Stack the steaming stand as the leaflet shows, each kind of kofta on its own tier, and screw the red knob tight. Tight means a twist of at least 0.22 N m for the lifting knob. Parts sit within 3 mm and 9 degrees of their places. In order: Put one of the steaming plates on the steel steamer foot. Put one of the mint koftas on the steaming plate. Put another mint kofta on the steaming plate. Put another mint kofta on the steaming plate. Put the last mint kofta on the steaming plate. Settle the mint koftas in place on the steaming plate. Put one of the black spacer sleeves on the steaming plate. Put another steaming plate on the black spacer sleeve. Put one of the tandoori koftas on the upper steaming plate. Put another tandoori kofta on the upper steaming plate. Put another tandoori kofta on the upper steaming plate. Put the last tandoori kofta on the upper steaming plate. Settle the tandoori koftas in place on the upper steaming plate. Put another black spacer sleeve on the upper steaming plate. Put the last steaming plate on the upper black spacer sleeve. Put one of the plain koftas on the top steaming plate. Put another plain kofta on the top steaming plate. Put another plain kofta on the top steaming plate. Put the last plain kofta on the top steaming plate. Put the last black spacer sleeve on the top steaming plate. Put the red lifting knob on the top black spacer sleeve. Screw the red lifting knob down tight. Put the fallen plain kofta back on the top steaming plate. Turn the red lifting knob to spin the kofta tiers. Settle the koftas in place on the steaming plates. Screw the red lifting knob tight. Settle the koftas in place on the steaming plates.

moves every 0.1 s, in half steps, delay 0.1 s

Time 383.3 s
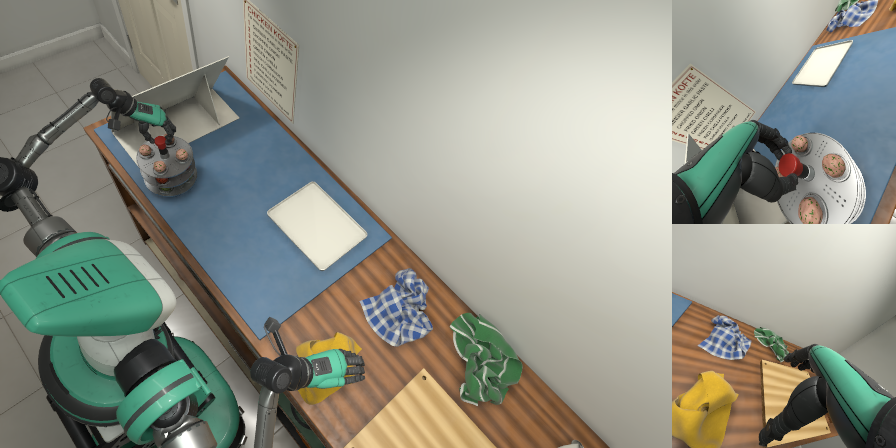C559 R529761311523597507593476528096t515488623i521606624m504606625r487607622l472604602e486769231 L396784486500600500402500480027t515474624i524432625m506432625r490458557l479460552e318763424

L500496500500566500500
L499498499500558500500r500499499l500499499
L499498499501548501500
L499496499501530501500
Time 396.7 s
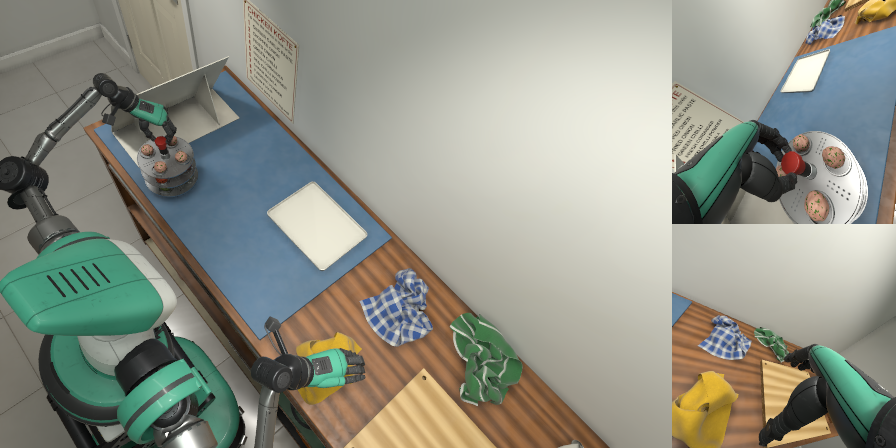C559 R529762312523597507593476528096t515488623i521606624m504606625r487607622l472604602e486769231 L396784487501600500400501494025t515473624i524431626m507435625r490457556l478458550e322767429

L499500496499524501500
L500500494499518501500
L499498499500500500500t497481494i498516496m500505498
hold
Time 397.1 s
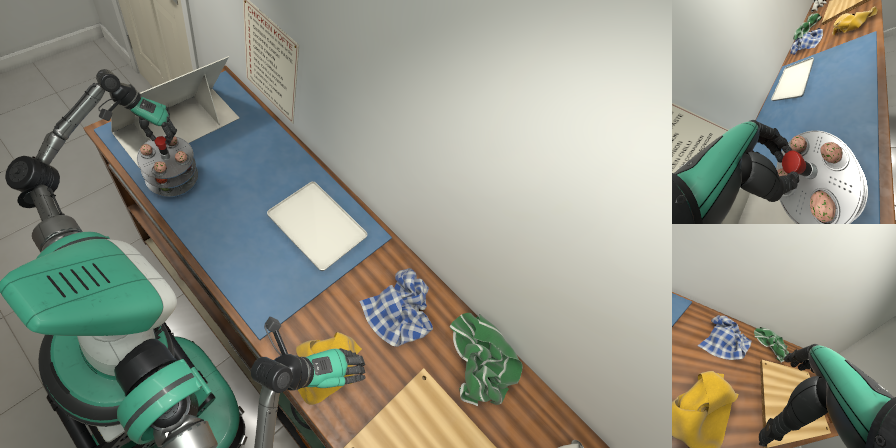C559 R529762312523597507593476528096t515488623i521606624m504606625r487607622l472604602e486769231 L396784487500600499400500508025t518473624i524430626m506436625r490457556l478458550e327770432

hold
L497498494500500500500
hold
hold
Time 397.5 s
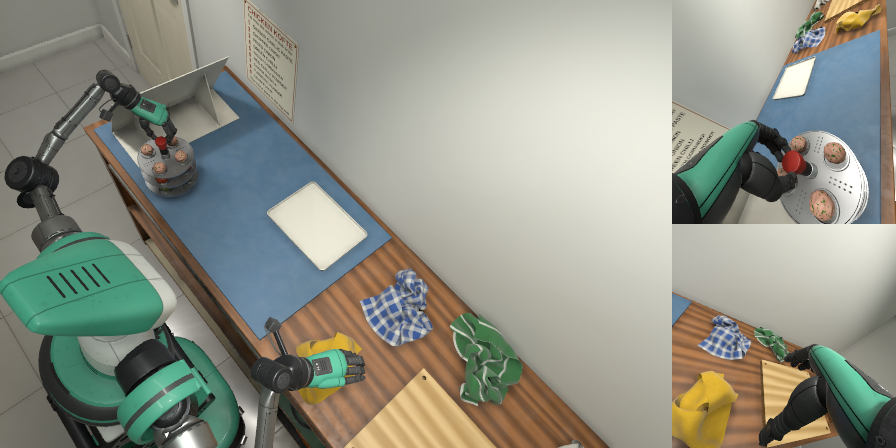C559 R529762311523597507593476527096t515488623i521606624m504606625r487607622l472604602e486769231 L396784487501600500400501506024t515472624i523430626m506436625r490457556l478458550e326770432

L497498494500494500500t500485495i499513496m500504498
L497498494500488500500t499488497i499512497m500503499
L497498494499484501500t500490497i499511497m500502499
L497496494499482501500t500493498i499508498m500501499
